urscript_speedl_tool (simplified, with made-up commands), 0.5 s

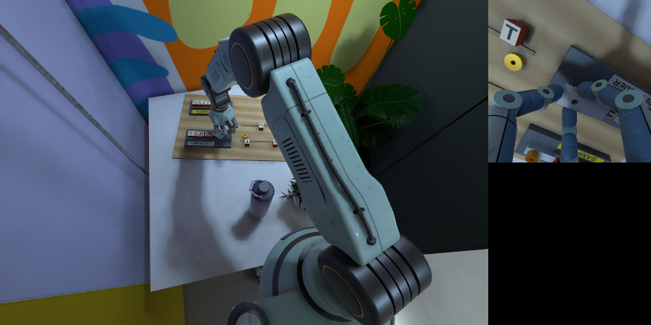R -79 723 511, 3 100 0, -100 3 3, 21, tips 0 -17 145, 17 9 146, -17 9 146. Base. Head -12 63. Camera 1545, 0 89 45, 100 0 0

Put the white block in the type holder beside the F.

speedl(in_tool([-0.001, -0.003, 0.012, 0.01, -0.04, -0.01]), a=5)
rq_move(244)
set_thumb([0.000, 0.000, 0.000])
set_index([0.000, 0.000, 0.000])
set_middle([0.000, 0.000, 0.000])
set_base([0.000, 0.000, 0.000])
set_head([0.00, 0.00])
